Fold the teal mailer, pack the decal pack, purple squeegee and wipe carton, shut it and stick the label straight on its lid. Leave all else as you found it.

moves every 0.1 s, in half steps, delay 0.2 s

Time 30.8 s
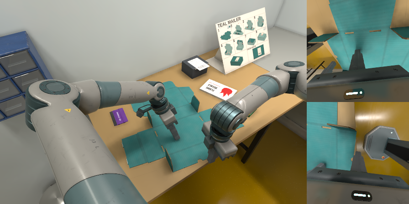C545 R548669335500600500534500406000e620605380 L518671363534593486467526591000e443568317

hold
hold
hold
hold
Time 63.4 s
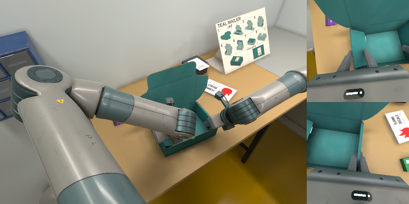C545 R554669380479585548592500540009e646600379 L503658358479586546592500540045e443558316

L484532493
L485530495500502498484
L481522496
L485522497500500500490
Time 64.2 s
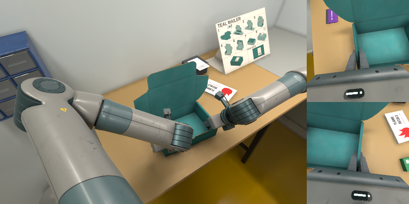C545 R554669380479585549592500540009e646600379 L499665356479584549592500540012e441565315

R502518500 L494510501
hold
hold
hold
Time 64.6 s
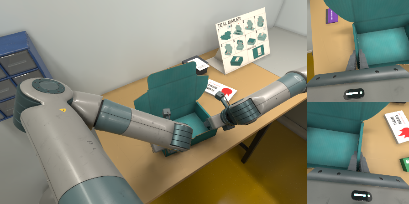C545 R554669380479585549592500540009e646600379 L499665356479584549592500540010e441565315

hold
hold
hold
hold
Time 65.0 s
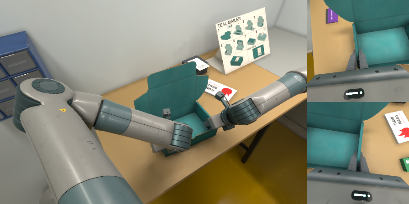C545 R554669380479585549592500540009e646600379 L499665356479584549592500540010e441565315

hold
hold
hold
hold
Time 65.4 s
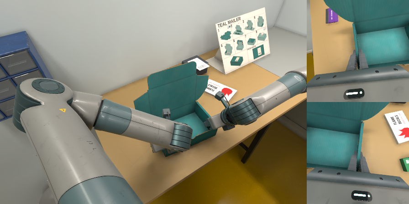C545 R554669380479585549592500540009e646600379 L499665356479585549592500540010e441565315

hold
R498508500500500500523
R496490501498500500525
R497450497493500497500
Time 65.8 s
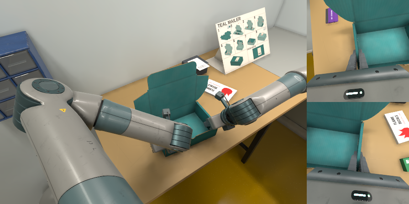C545 R554669380479585549592500540009e646600379 L499665356479585549592500540009e441565315

R502404491489500496500
R507384484486500493500
R505390483486500493500
R492416483485498495500
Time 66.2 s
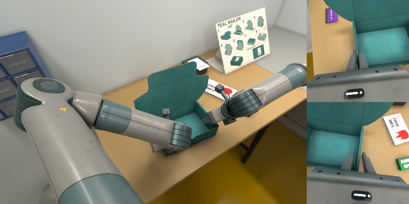C545 R554657379480588544592500540034e645591381 L499666356479585549592500540009e441565315

R475446487485494497500
R442470488480486502500
R412484488475478505496
R388492485469472507500
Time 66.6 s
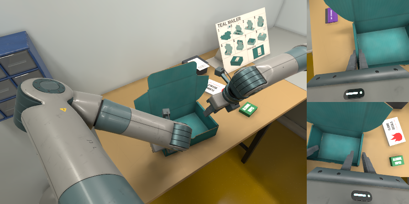C545 R551645377481592536591502542034e644583382 L499666356479585549592500540009e441565315

R378496483469468507491e426502508
R372504474473466508500
R373510468477466509490
R373518460481466508500
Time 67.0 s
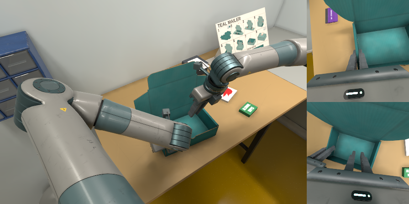C545 R529644374473596512580515558021e629582384 L499666356479585549592500540009e441565315

R374522457483466508489
R378524456485466507500
R387524459488468509500
R420524470493478506500
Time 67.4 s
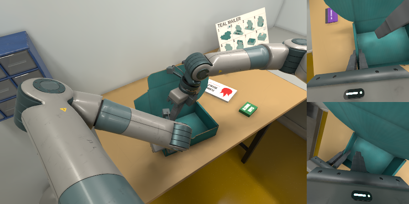C545 R508647368469595496568525570000e616586383 L499666356479585549592500540009e441565315

R455524483497488505500
R486528493
R500534498 L498504498
R504538499 L498506498
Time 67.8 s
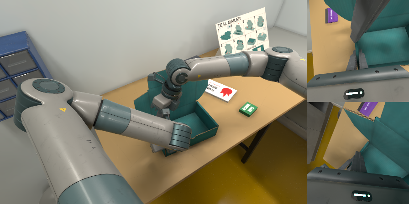C545 R495652363468594487557530576000e602591380 L499666356479585549592500540009e441565315

R504550501 L498508500
R504550499 L496510501
R504546499 L497510503
L497512503
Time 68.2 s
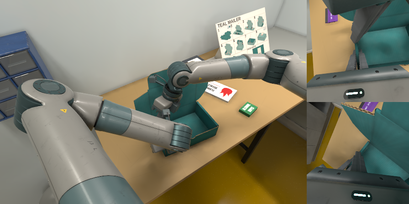C545 R495654363466593487556532576000e602593380 L499666356479585549592500540010e441566315

L495514503
L495516505
L495516505
hold
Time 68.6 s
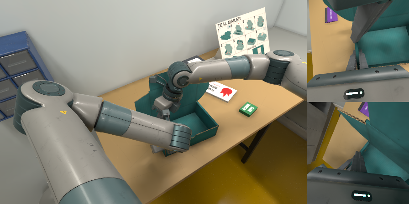C545 R495654363465593487556532576000e602594380 L499667356479585549592500540010e441566315

hold
hold
hold
R504510499
R504478501503502493500
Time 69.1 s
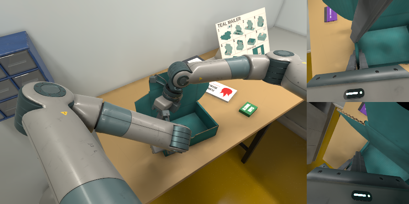C545 R495654363465593486556532576000e602594380 L499668356479585549592500540010e441567315

R509466502503506493500
R513460503503512495510
R530470506502524491509
R541480512503534487503
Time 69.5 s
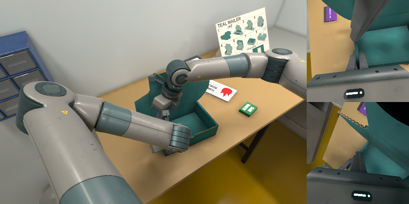C545 R495652364468594487558530576000e602591380 L498668357479585549592500540010e441567315

R546484517503540483500
R549486518503542483505
R549488518503542483500
R551488518503544483506 L498502498500500502523
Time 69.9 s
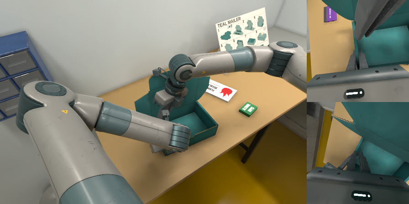C545 R502647366474596495575524562019e604585382 L498668357479585549592500540009e441567315

R555492519501544485500 L500500498
R559494520498544490506 L502490498498500500513
R564496521497546495500 L506454489493500497500
R566496521497546497506 L508418480489500494504e487418476
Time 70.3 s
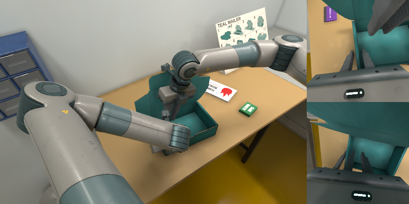C545 R510645369482598501589516542024e606581382 L498669357479585549592500540032e441567315

R568498522498546498500 L509396474484500493500
R568498522496544499505 L506398472482500494503
R568500522496546501500 L496420480485500495500
R566500523496546499506 L482444492487500495506
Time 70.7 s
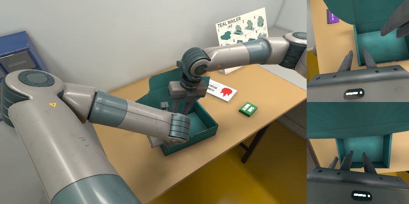C545 R521645374485599505598514515036e615581384 L499657354481588544592500540041e440556312

R566500523496546499500 L454470506489500494500
R564500523496544499506 L430486515489500494508
R566500521496546499500 L407496522487500495500e447494432
R566500521496546499506 L394498529487498495508e451498435
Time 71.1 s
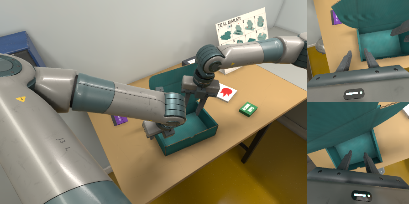C545 R533645378486599506598514486047e627581384 L496645353485592536592500539050e435545304

R566498521496546499500 L389500534487498495500e457502440
R566498523496546499505 L389500538487500495508
R566500523498544498500 L390500540487500495500
R568500522498544498506 L391500544487500495509
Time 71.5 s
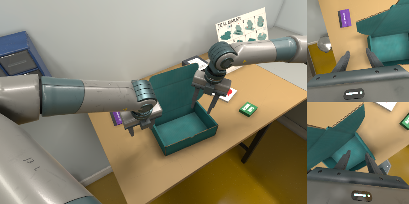C545 R545645382489599507590513458059e637581383 L478645358488595528592500540066e426544292

R568500522496546501500 L396504551485500495500
R568498522496546501506 L404508559485500495509
R566500523496546499500e548496488 L424516573484500493500
R563500526496546499506e547492488 L445526587484500493508
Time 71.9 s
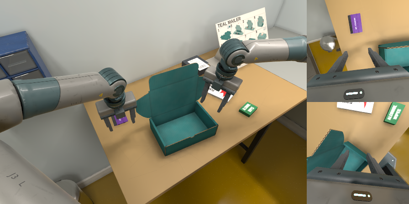C545 R557645387491599508575512435070e648582381 L458646366492598519592500540083e422547286

R556502531496546499500e538496488 L470534600485500495500e560550602
R548504535496544499505 L489540604487500495508e575556615
R539506541496542499500 L502538606489500496500
R530510543498542498506 L506540597489500496500
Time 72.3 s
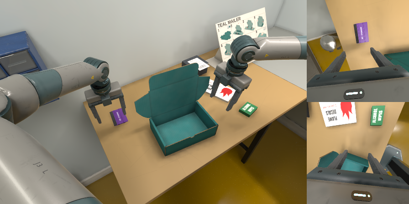C545 R568645391493599507553510416082e657581379 L447650381497600508592500540100e427555297

R523512548498542500500 L507530570491500498500
R516512554498544500506 L506516536
R512512559498544500500 L504504509
R510512559498546498506
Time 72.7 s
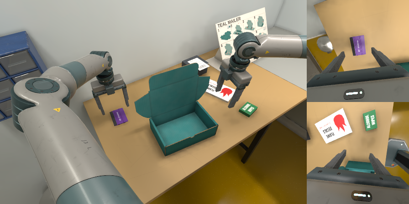C545 R574647400496600506529507404093e660582378 L447657398501600500592500540108e442565316

R511512561498546498500
R511514563496546499505
R510516565498544500500
R511516563498544500506
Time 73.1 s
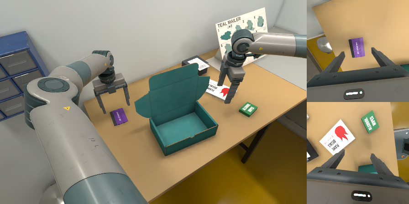C545 R576650411498600505500505400105e658583378 L447657400500600500592500540108e443566317

R511514563498546500500
R511512561498546498506
R509514561498546498500
R509514561498546498506
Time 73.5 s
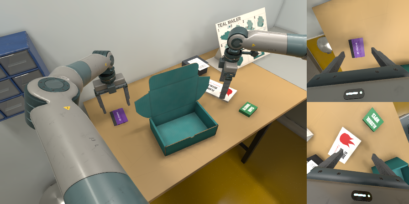C545 R578653423499600503472502404116e654585379 L447658400500600500592500540108e443566317

R509514563498546500500
R511514563498544500500
R510510545500532500500
R505504523502518500500
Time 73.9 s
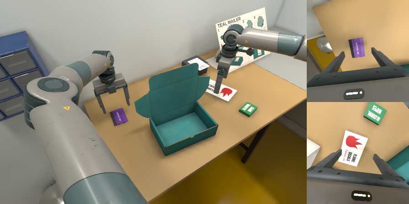C545 R580656434500600500446500416128e647586381 L447658400500600500592500540108e443566317

hold
hold
hold
hold
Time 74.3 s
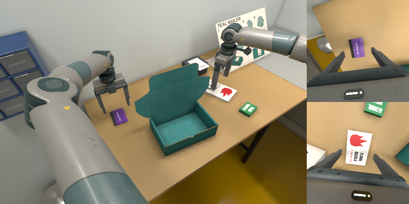C545 R581657440500600500434500425128e643587382 L447658400500600500592500540108e443566317

hold
hold
R501498496 L501498494
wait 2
R501498496
